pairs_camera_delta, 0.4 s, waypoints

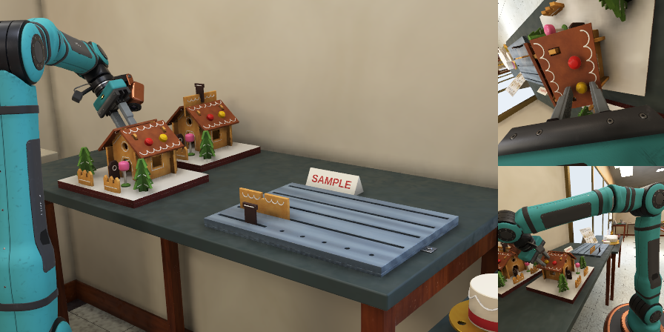R -320 -102 1728, 52 83 -19, -56 50 66, 32. Camera 474, -4 -96 -27

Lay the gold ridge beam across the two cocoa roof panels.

position x=-2 y=-36 z=-20 rotation rx=-0.2 ry=+0.1 rz=-0.4
